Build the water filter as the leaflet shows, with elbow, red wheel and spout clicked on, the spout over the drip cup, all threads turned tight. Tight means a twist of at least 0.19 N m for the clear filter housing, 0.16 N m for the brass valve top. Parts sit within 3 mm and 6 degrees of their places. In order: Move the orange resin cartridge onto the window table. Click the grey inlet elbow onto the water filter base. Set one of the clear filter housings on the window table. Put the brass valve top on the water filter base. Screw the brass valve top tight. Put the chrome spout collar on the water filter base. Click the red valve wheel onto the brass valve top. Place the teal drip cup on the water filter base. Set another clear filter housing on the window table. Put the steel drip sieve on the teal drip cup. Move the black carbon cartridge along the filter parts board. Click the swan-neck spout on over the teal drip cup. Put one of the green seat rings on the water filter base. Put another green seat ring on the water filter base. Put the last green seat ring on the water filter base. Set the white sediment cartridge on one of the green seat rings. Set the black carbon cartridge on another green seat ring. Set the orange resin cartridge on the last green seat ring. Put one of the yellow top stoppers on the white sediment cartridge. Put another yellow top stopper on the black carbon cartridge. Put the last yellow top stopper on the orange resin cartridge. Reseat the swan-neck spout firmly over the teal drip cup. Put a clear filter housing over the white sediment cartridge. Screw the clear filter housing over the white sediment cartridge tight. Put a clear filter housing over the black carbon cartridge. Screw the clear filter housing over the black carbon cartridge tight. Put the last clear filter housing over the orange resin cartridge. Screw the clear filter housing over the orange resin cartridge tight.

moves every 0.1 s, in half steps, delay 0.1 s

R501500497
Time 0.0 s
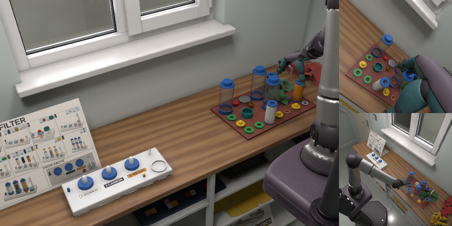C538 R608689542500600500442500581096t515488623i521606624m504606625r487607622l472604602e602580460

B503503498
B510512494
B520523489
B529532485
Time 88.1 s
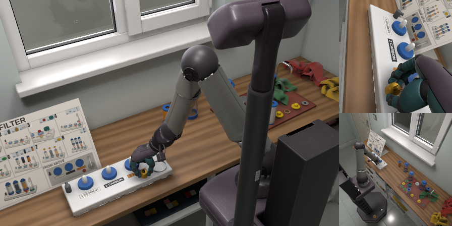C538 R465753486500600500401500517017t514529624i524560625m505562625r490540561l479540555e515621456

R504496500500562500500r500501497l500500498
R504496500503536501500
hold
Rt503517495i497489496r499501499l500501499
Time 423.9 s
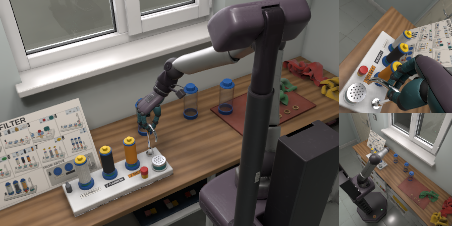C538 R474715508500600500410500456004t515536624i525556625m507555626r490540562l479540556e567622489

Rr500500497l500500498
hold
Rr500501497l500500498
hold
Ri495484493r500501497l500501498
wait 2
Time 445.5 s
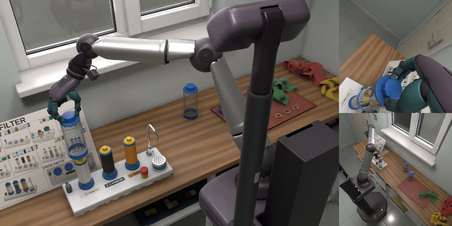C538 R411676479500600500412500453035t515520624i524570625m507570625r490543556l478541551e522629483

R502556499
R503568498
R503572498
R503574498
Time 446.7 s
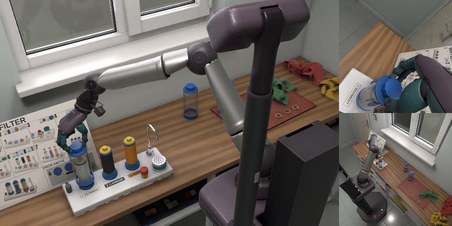C538 R411710479501600499412500453035t515520624i524570626m506570626r490543556l478541551e519636491

R503514498
hold
hold
R502500499500526500500t500515497i499494498m500495498
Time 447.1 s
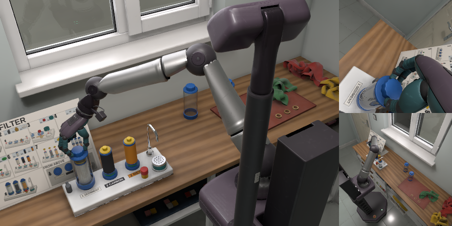C538 R411714479500600499412500453035t516520624i524570625m506569625r490543556l478541551e518637491

R503500498500554500500t500517497i499493498m500494498
R503500498502584499500
R503500498502602499500
R503500501500608500500t503517496
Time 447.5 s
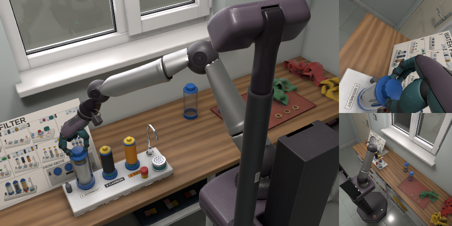C538 R411714478501600499403501477034t513520624i524569625m506570625r490543556l478541551e519630483

R503500501501608502500
R503500501501606502500
R503498501503612501500t505516497i498493499
R503498501503620501500
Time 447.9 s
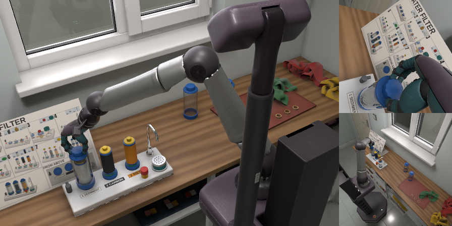C538 R411714479501600498408501538034t513520624i524569625m506570625r490543556l478541551e515623457

R503498501503628501500e437542384
R502498499503632501500
R502498499503632501500
R502498499504634500500
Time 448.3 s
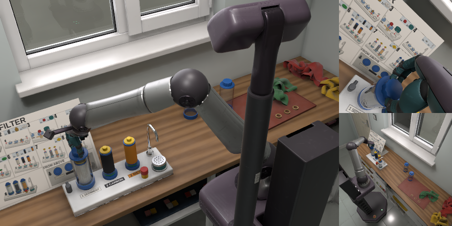C538 R411714479499600498456502590034t514520624i523569625m506570625r490543556l478541551e506628436

R502498499502634499500
R502498499502630499500
R503498498500610500500
R503498498499586498500
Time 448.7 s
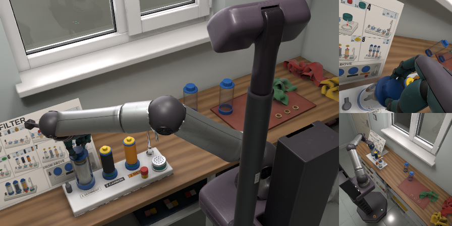C538 R411714479498600500533501594034t513520624i523569625m506570625r490543556l478541551e490644432

R503498498499552498500
R502498499499526498500
hold
hold
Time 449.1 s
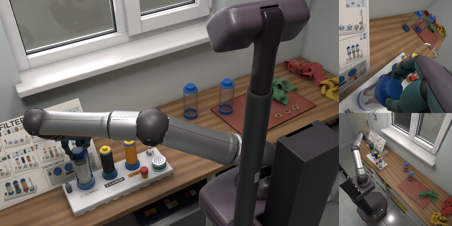C538 R411714479499600501566500575034t513521624i523570626m506570625r490543556l478541551e482657437

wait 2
Rt503508499i500496499m500496499
R502496499t501500500i500499500m500499500
Rt500498500i500502500m500502500
R502494499500496500500t500496500i500504500m500504500
R502494499500470500500t501490500i500512500m500511500r500499502l500499501
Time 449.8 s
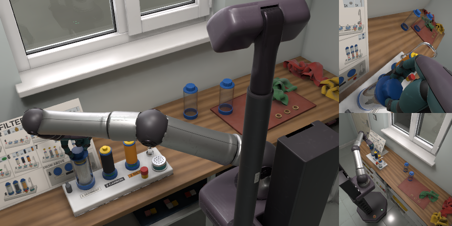C538 R411714479499600501567500575037t513519624i524571626m505572626r490543556l478541551e482658438

R502492499500438500500t501492500m501511499r500497503l500498505
R503492498500402500500t501495500i500507499m501507499r500498506
R505494497500376500500t501499500r500499504
R505496497499362498500m500499500
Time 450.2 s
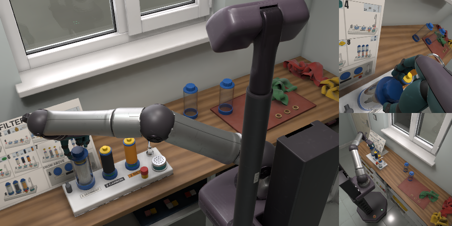C538 R410713479499600500542500591056t514511624i524582626m506583625r490541559l478539555e488648433

R505498497500356500500r500500502l501500502
R505498497500354500500
R504498495501354502500r500500502
R504498495501366502500r500500502l500500502
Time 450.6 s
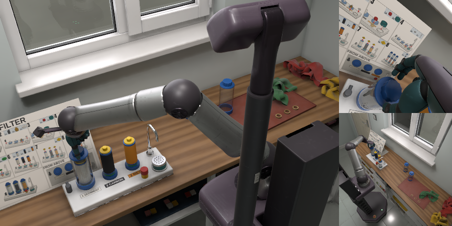C538 R411713479501600499461501592056t515511624i524582625m506582625r490541563l479539557e504629435

R503498496499380503500r500500502
R502496499499390503500r500500502l500500502
R503496501499394503500
R503494501499396503500
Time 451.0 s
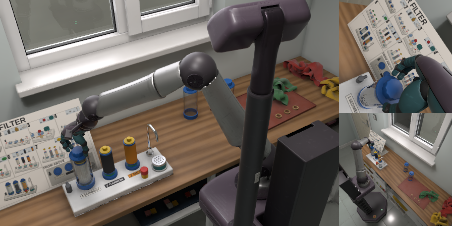C538 R411714478502600500409502541056t515511624i524582625m506582625r490541565l479539559e514622454

R503492501497390504500
R503492501497380504500
R501490502495368503500
R502490503495360503500
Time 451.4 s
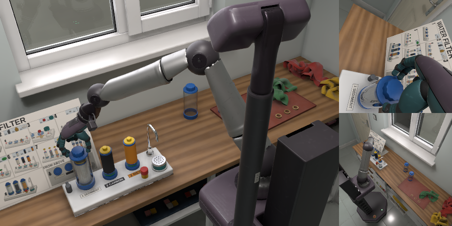C538 R411714478502600502405502468056t515511624i524582625m506582625r490541566l479539560e518633487

R503492505495364503500
R505496504495384503500
R506498503496416500500
R507500501497452499500
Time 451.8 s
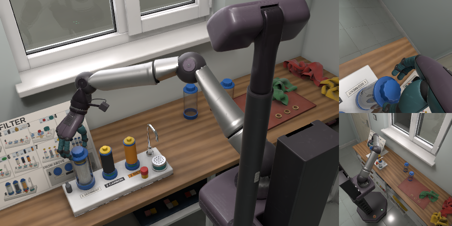C538 R411713478500600501446501416056t515511624i524582625m506582625r490541566l479539560e510648496

hold
hold
R503498501500498500500
R503498501
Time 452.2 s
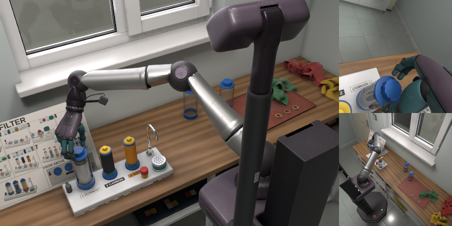C538 R411713479500600500465500406056t515511624i524582625m506582625r490541566l479539560e505654496

hold
Rt500504500i500496500m500497500
Rt500505500i500495500m500495500
R503500498t500505500
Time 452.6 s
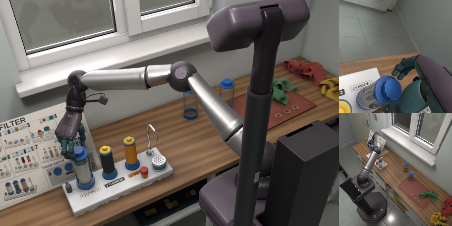C538 R411713479500600500466500406053t515513624i524580625m506580625r490541566l479539560e505654496

Rt500504500i500496500m500495500
R503502498t500504500i500496500m500495500
Rt500504500i500496500m500495500
R502502499t500504500i500496500m500495500
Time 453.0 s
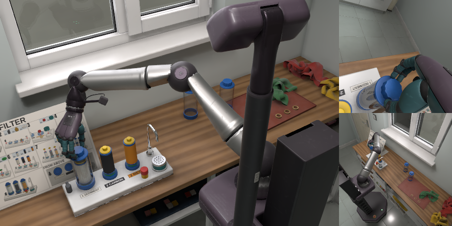C538 R411714479500600500466500406041t515518624i524575625m506574625r490541566l479539560e505654496

R502502499t500504500i500497500m500495500
R502502499500502500500t500499500i500497501m501500500
R502502499500522500500i500497501m500501500
R503502501500550500500i500496500
R504500500500582500500t500504500i500499500m500498500
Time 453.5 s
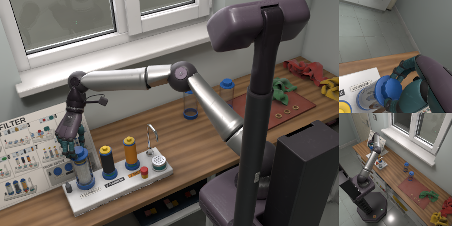C538 R411714478500600500463500407038t515518624i524571626m507572625r490541566l479539560e505654497

R504500500500608500500t501510499i499497499m500495499r500500499l500500498
R503500501501624502500t501516497i499494498m500493498r500500497
R502502499503630501500t502517497i499493498m499493498l501500497
R502502499501624502500i499491498m499492498r500500497
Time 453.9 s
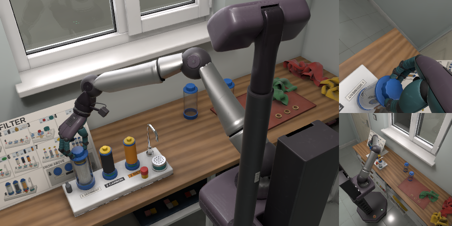C538 R411714478501600500419501442035t514520624i524570625m507571625r490541564l478539558e516639493

R503502501501616502500i499492499r500500497l501501497
R503502501501610502500t503517497
R503500501503606501500m500493498r500500497l500500498
R504500500502604499500r500500497l500500498
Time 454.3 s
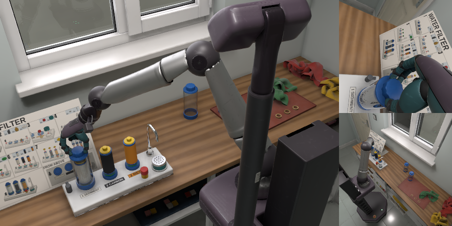C538 R411714479501600499400501509034t514520624i524569625m506570625r490541561l479540555e517624469

R503500501502610499500
R503500501503620501500r500501498l500501498e447530365
R502500499504628500500
R502500499504632500500
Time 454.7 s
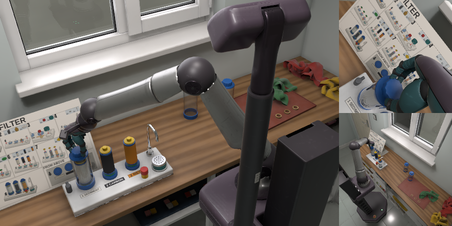C538 R411714479500600498426502567034t514520625i524569625m506570625r491541558l479540553e511624443

R502498499503632498500t503517496r499501499l500501499
R502498499503632498500
R502498499502632499500
R501498497502632499500t504518496r500501499
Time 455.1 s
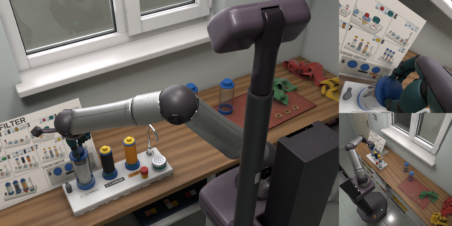C538 R411715479499600499494501600034t513520624i524568625m506569625r490542557l478541552e498636431

R503498496501616497500
R503498496501594497500
R503498498499562498500
R503498498t506516497
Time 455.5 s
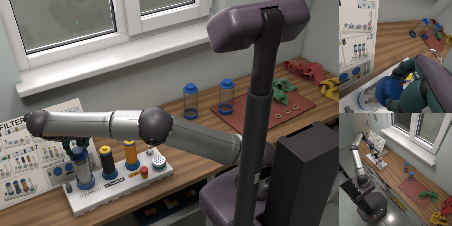C538 R411715479499600501560500580034t512521624i524569625m506570625r490543556l478542551e483655435

hold
hold
hold
Rt504511499i499495499m500495499
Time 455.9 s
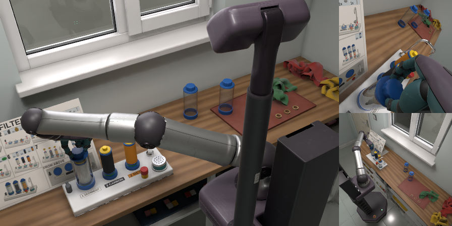C538 R411715479500600500571500571034t513521624i524569626m506570625r490543556l478542551e480661439

R501496497500500500500t501503500i500499500m500499500
R501494497t500498500i500502500m500502500
R501494497500496500500t500496500i500503500m500504500
R502492499500470500500t500494500i500508500m500506500r500500501l500500501
R503492498500438500500t501491500i500511500m500511500r500500503
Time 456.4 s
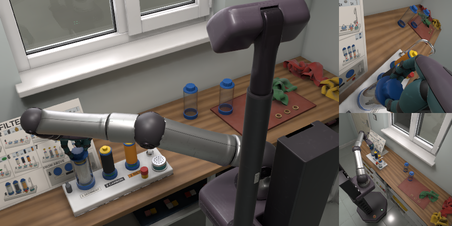C538 R411714479500600500570500572040t513518624i524572626m506574626r490543556l478542551e481659438

R504492495500402500500t502494500m500508500r500499503l501498505
R504494495500378500500t502497500m500504500r500498507l500499503
R504496495500362500500t501500500i500501500
R504498495500356500500r500500504l501498503
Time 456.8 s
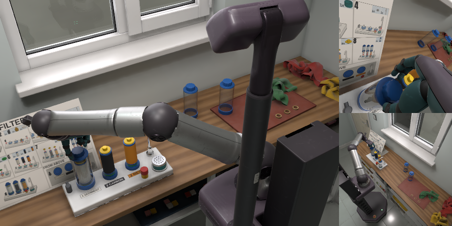C538 R411714479499600500530501595056t514511624i524582626m506582626r490541560l478540555e490645431

R504498495500354500500r500500502l501498503
R503500494501356502500r500500502l501499503
R503498494501366502500
R504498495501378502500l500500501
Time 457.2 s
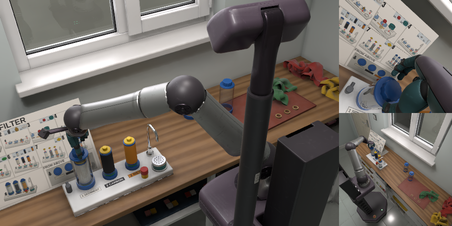C538 R411714479501600498449502586055t515511624i524582626m506582626r490541565l479538558e506628436

R503496496501386502500l500500501
R502496499499392503500
R502494499499394503500
R502492499497390504500
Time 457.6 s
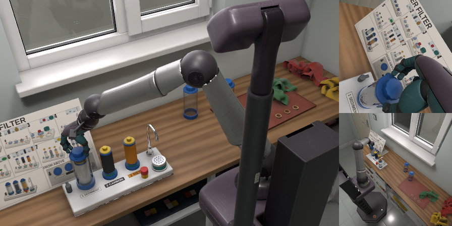C538 R411715478502600500405502533055t515511624i524582626m506582626r490541566l479539559e515623457

R502492499497382504500
R502490499496372505500
R503490501495364503500
R504492503495366503500
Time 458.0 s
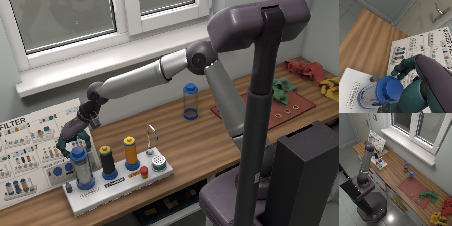C538 R411714478502600501406502466055t515511624i524582626m506582626r490541566l479539559e518631484

R505496504497386502500
R505498504497416502500
R505498502497452499500
R504498500497478499500
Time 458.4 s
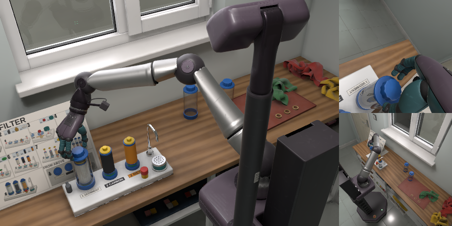C538 R411714479500600501449501414055t515511624i524582626m506582626r490541566l479539559e509649496

hold
hold
hold
Rt500505500i500495500m501495500
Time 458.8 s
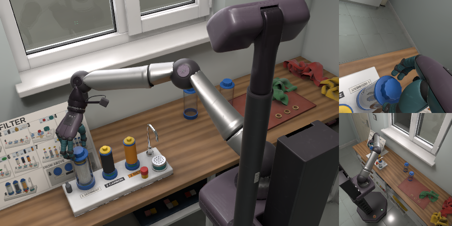C538 R411714479500600500457500410055t515511624i524582626m506582626r490541566l479539559e507652496

R502500499
Rt500505500i500495500m500495500
R503502498t500504500i500494500m500494500
R504502500t500504500i500494500m500494500
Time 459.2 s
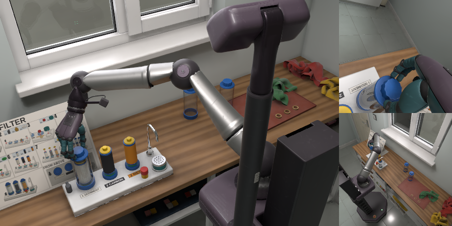C538 R411714479500600500457500410045t515516625i524577626m506577626r490541566l479539559e507652496

R504502500t500504500i500494500m500494500
Rt500504500i500493500m500494500
R502502499500504500500t500505500i500496500m500499500
R502502499500530500500t500504499i499497499m500497499
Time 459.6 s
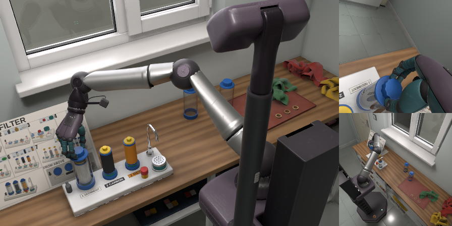C538 R411714478500600499457500410036t515519625i524570626m506571626r490541566l479539559e507652497

R503502501502560499500t501511498i499495498m500495498r500500498l500501498
R503500501503598501500t502516496i499493498m499492497r500500497l501500497
R502500499503622501500t502517496l501501497
R503502498501632502500i499492499m500492498r500500497l501501498
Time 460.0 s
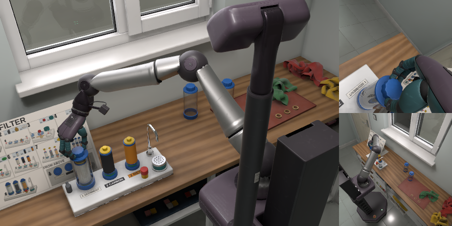C538 R411715478501600500426501432034t514520624i524569625m506570625r490541564l479539557e513645495

R504502500501630502500t502517497r500500497l500500498
R503502501501622502500t503517497l500500498
R503502501501612502500i498492498r500500497l500500498
R504502500501604502500
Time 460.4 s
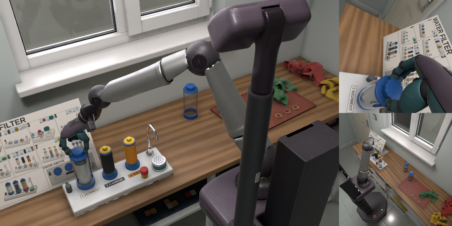C538 R411715479501600499400501502034t513520624i524569625m507570625r490541561l479540554e518627475

R504502500502602499500t504517497r500501497l500501498
R503500498502604499500
R502500499503610498500
R502500499503622498500r499501498l500501499
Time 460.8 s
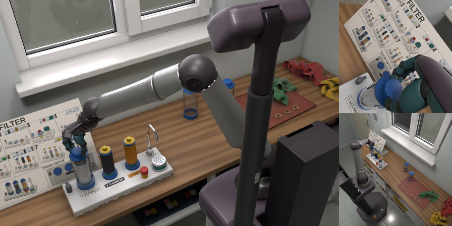C538 R411715479500600498419501559034t515520624i524569625m507570625r490541558l479541552e513623449

R502500499503634498500
R502500499504642500500
R501500497504644500500
R501500497503642498500
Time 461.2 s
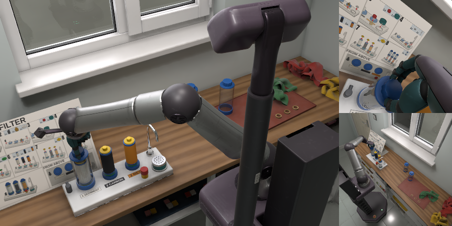C538 R411715479499600499485501599034t514519624i524568625m507569625r490542556l478542551e501633430

R501500497501636497500
R503500496501616497500
R503500496501590497500
R503500496499556498500t507518496r500501499
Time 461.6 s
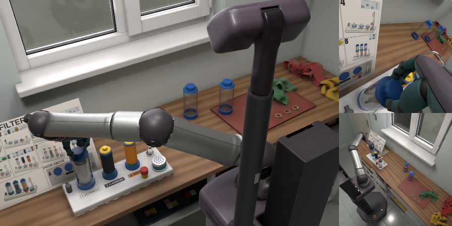C538 R411715479499600500557500582034t512520624i523568625m506570626r490542556l478542551e485653432

hold
hold
hold
hold
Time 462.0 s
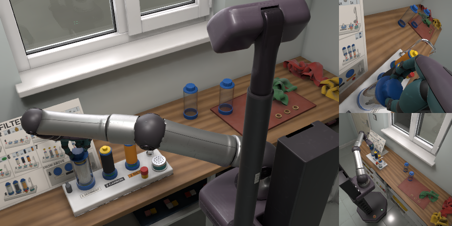C538 R411715479499600500571500570034t513521624i524569625m507570626r490543556l478542551e480661438

R501498497t504512498i499494499m499493498
Rt501504500i500498500m500498500
R501496497t500499500i500501500m500501500
R501494497500494500500t500497500i500503500m501503500
R501494497500470500500t501495500i500505500m501505500
R503492496500440500500t502490500i500512500m500512499r500498504l500499502
